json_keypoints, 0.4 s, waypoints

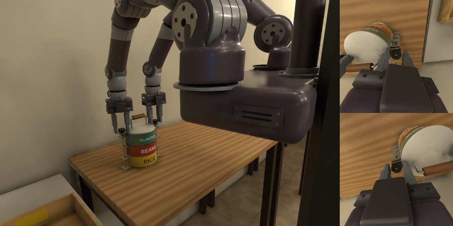R 497 -82 174, 0 0 -100, 25 97 0, 36. L 520 80 175, 1 -1 -100, 43 90 0, 36. Base. Camera -151 535 444, 65 -72 -26, -75 -66 -3
{"right": {"points": [496.2, -81.8, 294.2, 489.7, -108.6, 174.1, 503.8, -54.9, 174.2]}, "left": {"points": [519.2, 80.9, 294.8, 532.1, 105.4, 174.7, 507.7, 54.8, 174.9]}, "base": [0.0, 0.0, 0.000]}

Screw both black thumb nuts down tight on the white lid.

{"right": {"points": [497.1, -82.2, 294.2, 493.1, -91.4, 174.2, 501.0, -73.0, 174.2]}, "left": {"points": [519.2, 80.7, 294.9, 526.0, 89.5, 175.0, 514.1, 72.1, 174.9]}, "base": [-0.2, 0.5, 0.000]}
